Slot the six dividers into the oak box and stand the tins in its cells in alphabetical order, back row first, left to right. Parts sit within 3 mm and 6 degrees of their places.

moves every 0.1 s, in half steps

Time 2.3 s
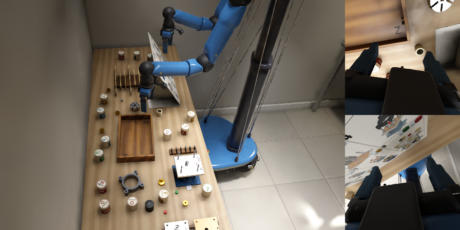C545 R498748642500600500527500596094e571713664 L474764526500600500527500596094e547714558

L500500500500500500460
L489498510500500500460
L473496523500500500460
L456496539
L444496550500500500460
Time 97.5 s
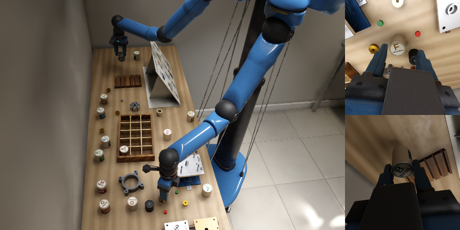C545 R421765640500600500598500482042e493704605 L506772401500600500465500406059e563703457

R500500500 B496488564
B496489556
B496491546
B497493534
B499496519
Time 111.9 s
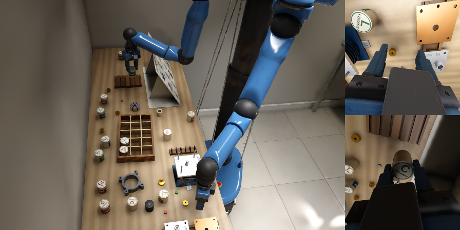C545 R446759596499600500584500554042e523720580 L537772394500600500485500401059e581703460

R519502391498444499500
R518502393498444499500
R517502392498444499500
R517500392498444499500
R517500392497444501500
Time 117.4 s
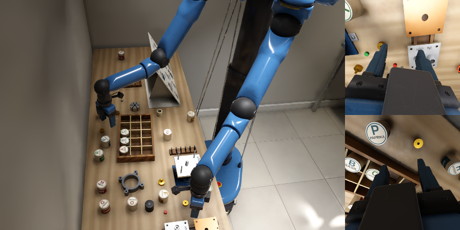C545 R425772501501600500423500564059e489703547 L531773386500600500485500401059e573692450

B493487469
B489480454
B486475443
B485473437
B484473434
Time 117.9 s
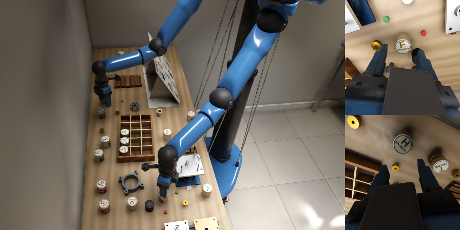C545 R414773543501600500436501577059e486703577 L497773411500600500467500406059e551692466

B485474437
B487477445
B490482457
B493488471
R502498494502500501500 B497495486
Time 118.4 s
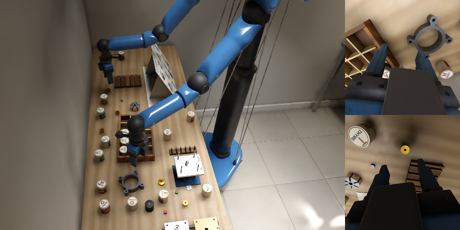C545 R412772589501600499452501588059e488703608 L468772444500600499450499413059e532692487

hold
R500500493
hold
hold
hold
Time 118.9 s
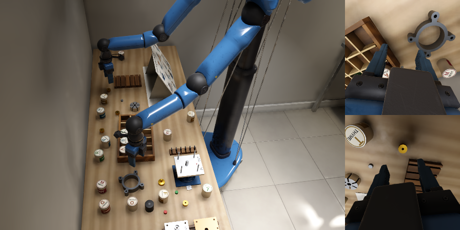C545 R412773589500600500452500588059e488703609 L467773443500600500449500414059e531692487

hold
hold
hold
hold
R488500519500510500500
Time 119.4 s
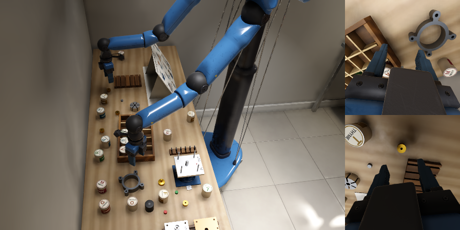C545 R412773589500600500452500588059e488703609 L467772444500600500449500414059e531692488

R477500544500524500500
R469502571500536500500
R469504589500546500500
R480502599500554500500
R492502602500556500500
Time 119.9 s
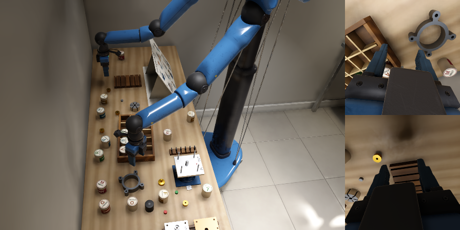C545 R405773609501600500488500599059e483700617 L467772444500600500449500414059e531692487

R501502603502556501500
R505502603502558501500
R508504602500558500500
R510504604500556500500
R517504603500556500500
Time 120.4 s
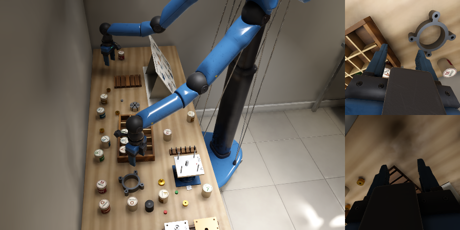C545 R406774638500600499542500591059e484700629 L467772444500600500449500414059e531692487

R525504602503556499500
R537504595503554499500
R544502592500552500500
R536502592500552500500
R527502588500550500500
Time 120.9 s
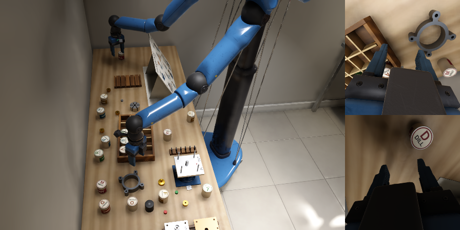C545 R416776665500600499582500557059e490703640 L467772444500600500449500414059e531692487

R515502573502540501500
R506504554503528499500
R502502527501514498500
R498498506500504500500
hold
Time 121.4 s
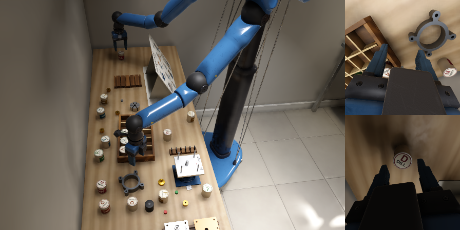C545 R418776677500600500593500536059e489700646 L467772444500600500449500414059e531692487

R501498498
hold
hold
R501500503
R501500503
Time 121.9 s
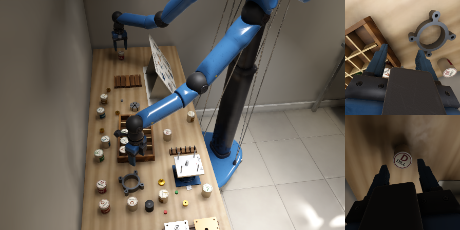C545 R418776677500600500593500537059e489701646 L467772444500600500449500414059e531692487

hold
hold
R502512501
R501526503500498500500
R501534503500496500500
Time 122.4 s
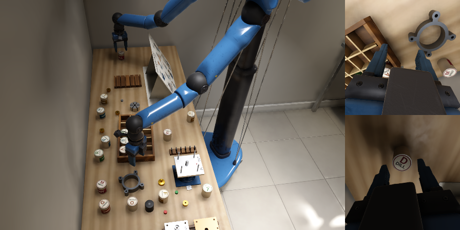C545 R418779678500600500593500537059e488700646 L467772444500600500449500414059e531692487

R499534502
R502530501
R503522499
R500510500
hold
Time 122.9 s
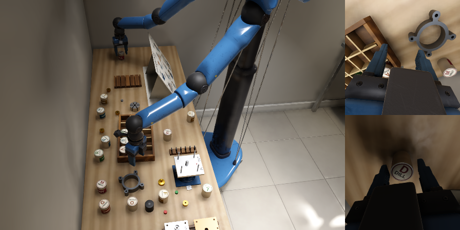C545 R418786678500600500592500538059e485697648 L467772444500600500449500414059e531692487

hold
R501500498500500500474
hold
hold
hold
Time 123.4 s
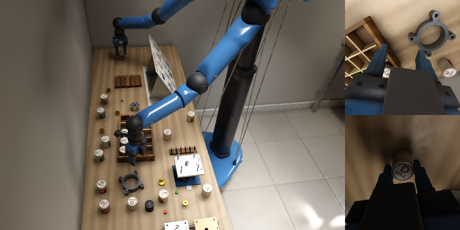C545 R418786678500600500592500538043e485697647 L467772444500600500449500414059e531692487

R502498501
hold
hold
hold
R500478500
R500452500
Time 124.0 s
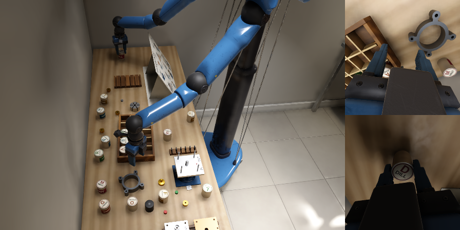C545 R418783678500600500592500538042e486698647 L467772444500600500449500414059e531692487

R500430500
R503416502
R508410505
R513416506
R513434506
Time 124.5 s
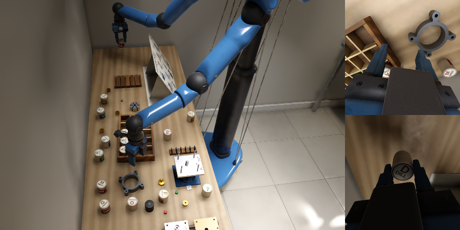C545 R420760679500600500592500538042e492703645 L467772444500600500449500414059e531692487

R512454508
R506474506
hold
hold
hold
B500500499
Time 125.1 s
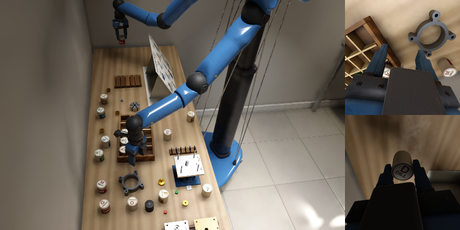C545 R421756680500600500592500538042e492703645 L467772444500600500449500414059e531692487

B500505495
B500514488
R504498498 B500524479
B501533471
B502541464
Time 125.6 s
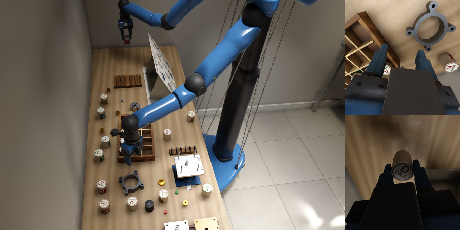C545 R431757682501600499595500532042e501703642 L462772443500600499444499417059e529692482

B502548457
B502553452
B503557448
B503560445
B503561445
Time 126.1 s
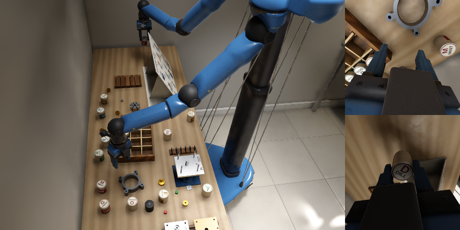C545 R463756679500600500599500514042e523703627 L448772439500600500429500429059e521692465

B503561446
B503558447
B503554450
B503549456
B502543462
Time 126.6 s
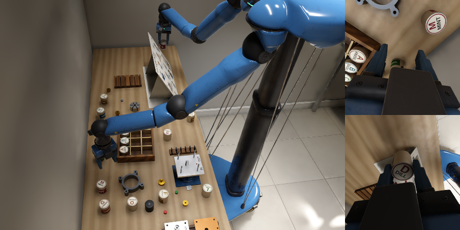C545 R494756669500600500600500494042e543703608 L433772437500600500417500444059e509692449

B501535468
B500526476
B500516485
B500507494
hold
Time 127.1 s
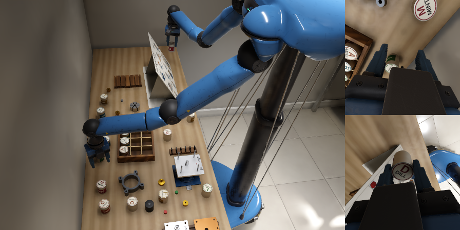C545 R506756664500600500599500486042e550703599 L427773437500600500413500451059e504692443

hold
hold
hold
hold
hold
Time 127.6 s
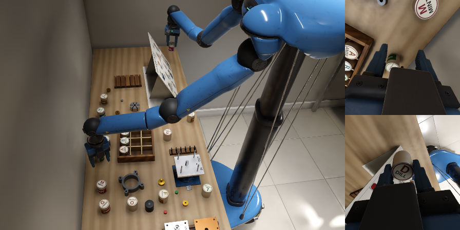C545 R505756665500600500599500487042e550703599 L427772438500600500413500451059e504692444

R501508498e500510500 L501508498e500510500
R502526501e500526500 L502524501e500526500
R501540503e500538500 L501538503e500536500
R499540502e500540500 L499542502e498540499
R498534499e500538500 L497534501e500540500
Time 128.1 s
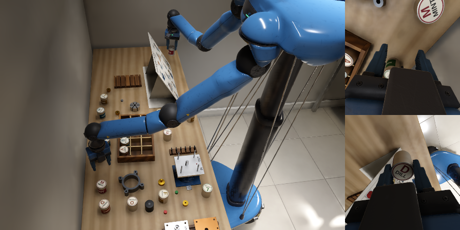C545 R506764665500600500599500487042e550710599 L427780438500600500413500451059e504699443

R499518497e500524500 L498520499e502526501
R501504498 L501506498
hold
hold
R502500501
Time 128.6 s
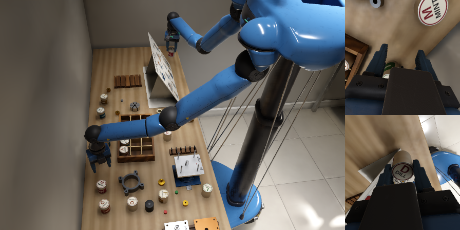C545 R505766665500600500599500487042e550713599 L427783438500600500413500451059e504703443

hold
R509500489500498500500 L510500495500498500500
R525500471500492500500 L533496485500496500500
R533498445500482500500 L559494474500492500500
R525498416500470500500 L579492465500490500500
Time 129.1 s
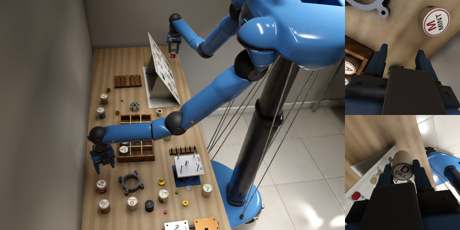C545 R509766659500600500600500494042e554718593 L433782435500600499415500448059e512710443

R516500396500462500500 L591492461500488500500
R512500392498458499500 L595492459500488500500
R512500392498456499500 L594492460501488498500
R512502392498456499500 L594494460501488498500
R512504392498458499500 L594492460498488499500
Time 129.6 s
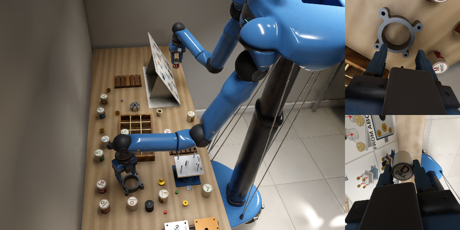C545 R513766629500600500594500533042e565728572 L459780424499600500421499439059e537724441

R512502392498458499500 L597492460498486499500
R517500392500458500500 L597492460501486498500
R521500392499460502500 L597492460501488498500
R524502392497460501500 L594492460499488497500
R526502393498460499500 L589492462498488499500
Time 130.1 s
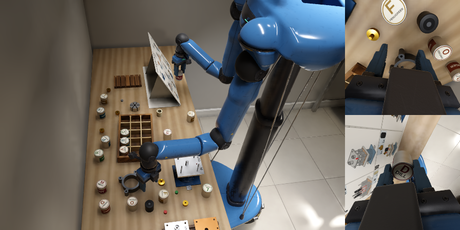C545 R518767599500600501574500567042e581730554 L485777413500600500429500429059e558730444

R524502395498460499500 L576494466500490500500
R520502394498460499500 L558496475501492498500
R514502393498458499500 L536496485499494497500
R506502390497456501500 L515498495
R496502391497454501500 L503500499
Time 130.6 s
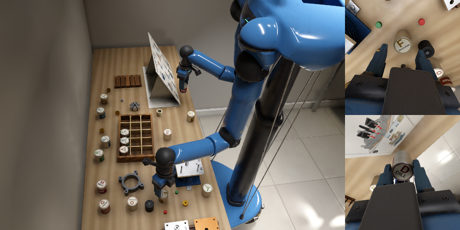C545 R523767569500600501542499591042e598728551 L499776407500600500434500425059e567730447

R482502394498454499500
R466502398498454499500
R448502403497454501500
R429502414497456501500
R416502427497458501500
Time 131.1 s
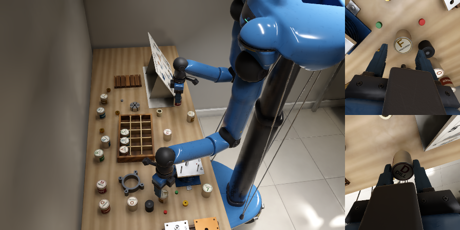C545 R513767542500600501499499600042e588730557 L499776407500600500434500425059e567730447

R407500438498460499500
R401500447500464500500
R400500453499466502500
R399498454499466502500
R399498454499466502500
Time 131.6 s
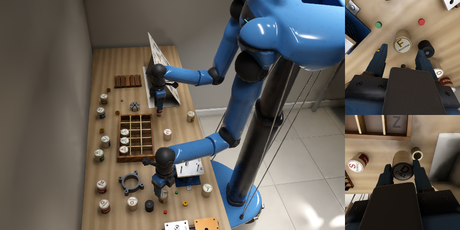C545 R486768528501600501464500593042e560728549 L499776407500600500434500425059e567730447

R400498453499466502500
R403498448499464502500
R406500443499464502500
R410500440499462502500
R415498436499462502500
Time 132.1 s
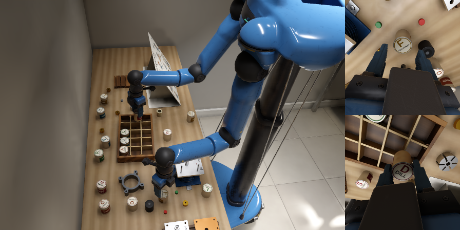C545 R459768513501600500434500575042e534716539 L499776407500600500434500425059e567730447

R426498448501468503500
R440498476501482503500
R460498496499492502500
R482496503
hold
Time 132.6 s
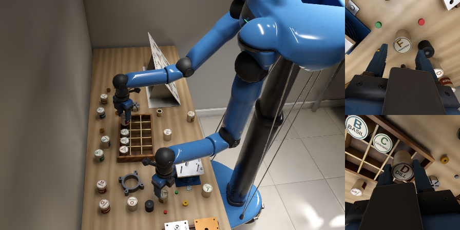C545 R446768506500600500423500563042e521705534 L499776407500600500434500425059e567730447

hold
hold
R500520500 L501512498500498500500
R502542501 L501526498500496500500
R502556501 L503534499500496500500
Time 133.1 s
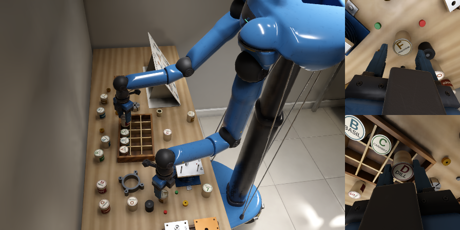C545 R446773506500600501423500564042e520705533 L499779407500600500435500424059e567730447

R500560500 L502536501499496502500
R500550500 L502530501
R501534498 L502522501500500500500
R501516498
L500502500
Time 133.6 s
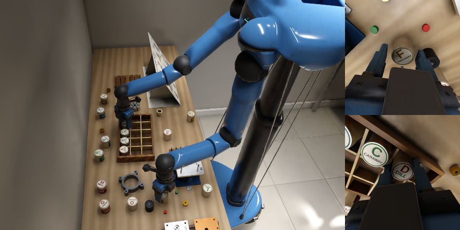C545 R446784506500600501423500564042e517702532 L499786407500600500436500423059e568730448

hold
L500500500500500500474
hold
hold
hold
hold
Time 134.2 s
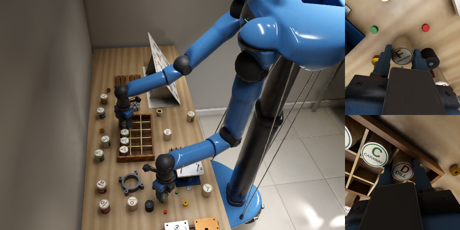C545 R446784506500600501423499564042e518702532 L499786407500600500436500423043e568730448

hold
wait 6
R499500502 L501474503
R497500501 L501448503
L496428510500506500500
R497502501500500500517 L489418521500518500500
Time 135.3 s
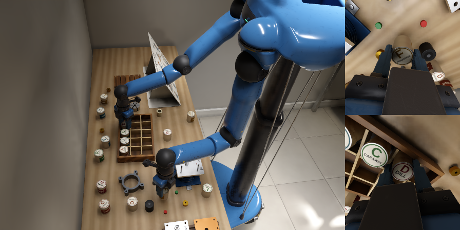C545 R446784506500600500423500564042e517701532 L499776408500600499435499424042e568730447

L477434544501536498500
L466462568501554498500
L458482580500564500500
L459494583502564501500
L460500581503564499500
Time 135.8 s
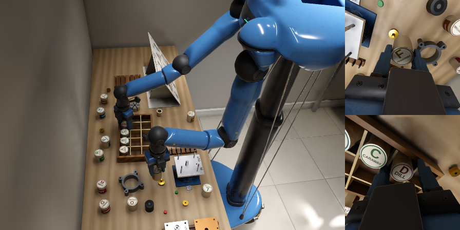C545 R445785506500600500423500564059e516700532 L490766426500600499407500464042e564730447

R503494499 L461500580502564501500
R503476499 L461500580502564501500
R503456507 L460502581500566500500
R501442529 L460502581500566500500
R495436556 L462502582502564501500
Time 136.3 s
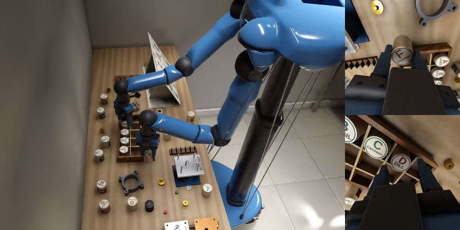C545 R445776509500600500423500563059e520705535 L479766448500600499403500526042e556729448

R491444577 L462500582503564499500
R491456589 L460500581500564500500
R490464593 L460500581502564501500
R488466594 L460500581502564501500
R488466594 L461500580500562500500
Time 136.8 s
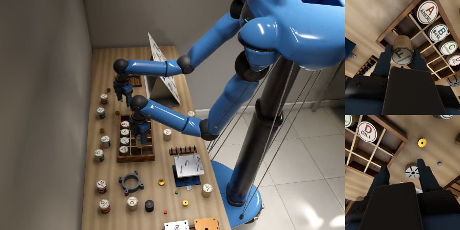C545 R443763533500600500423500564059e521709546 L468767471500600500437500578042e544727454

R489466595 L461500580500562500500
R489468595 L461500580502564501500
R489468592 L461500580502564501500
R491468589 L461500580502564501500
R492468583 L461498580500564500500
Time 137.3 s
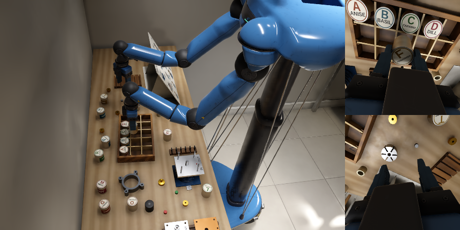C545 R440754559500600500423500564059e519707557 L457767493500600500494500600042e530720464

R493476567 L463498581500562500500
R494482546 L461500580502562501500
R497490524 L463500576502562501500
L465498570502558501500
L472498556502546501500
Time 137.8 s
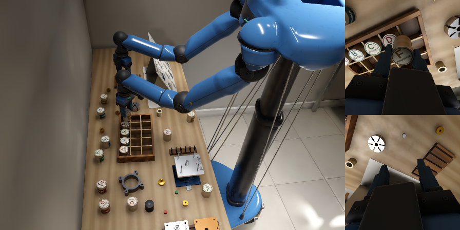C545 R438750570500600500423500563059e517705562 L447768515500600500551500586042e517708477

L482498539500532500500
L493498519500516500500
L497498505
hold
hold
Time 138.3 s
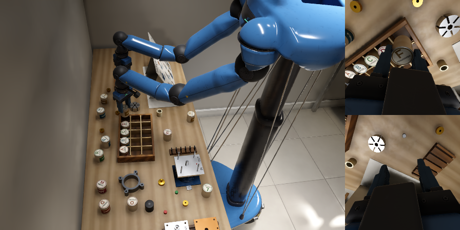C545 R438750570500600500423500564059e517705562 L444768521500600500564500577042e513703481

L502520497500496500500
L503542495500492500500
L500554496
L499558497
L501550498
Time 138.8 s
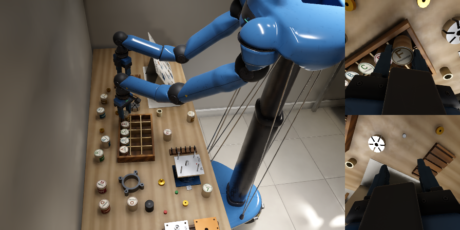C545 R438750570500600500423500564059e517705562 L444779520501600500561500579042e511702481

L500536500
L500518500
hold
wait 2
L500500500500500500517
hold
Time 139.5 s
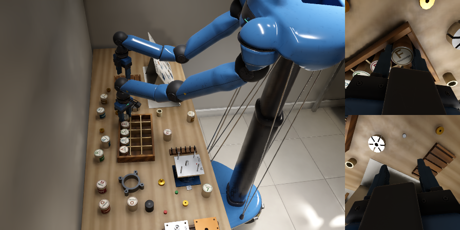C545 R438750570500600500423500564059e517705562 L444784520500600500561500579042e510700482

hold
hold
hold
hold
L500486500
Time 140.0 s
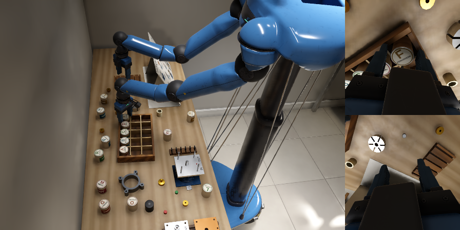C545 R438750570500600500423500564059e517705562 L444784520500600500561500579059e510700482

L501464498
L501452479500496500500
L499456445500490500500
L496470417500484500500
L496486402500482500500
